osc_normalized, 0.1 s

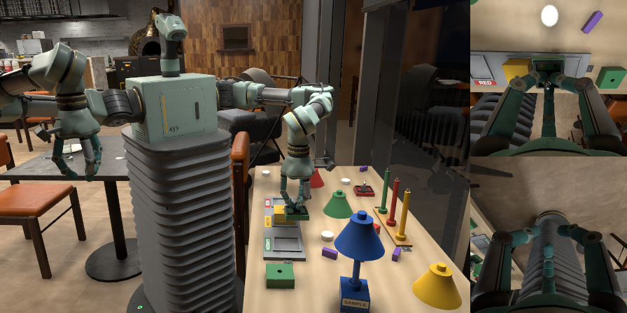R 355 -380 288, 0 0 -100, -99 -13 0, 33, tips 0 -25 147, 21 13 147, -21 12 147. L 521 134 115, 0 0 -100, 99 -15 0, 6, tips 0 11 146, 10 -5 148, -10 -5 148. Base. Camera 1144 -496 559, -79 53 -32, 57 82 -3

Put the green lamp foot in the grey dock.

[0.000, 0.000, 0.000, 0.000, 0.000, 0.000, 0.53, 0.000, 0.000, 0.000, 0.000, 0.000, 0.000, 0.000, 0.000, 0.000, 0.031, -0.081, -0.039, 0.000, 0.000, 0.000, 1.00, 0.000, 0.000, 0.000, 0.000, 0.000, 0.000, 0.000, 0.000, 0.000, 0.000, 0.000, 0.000]
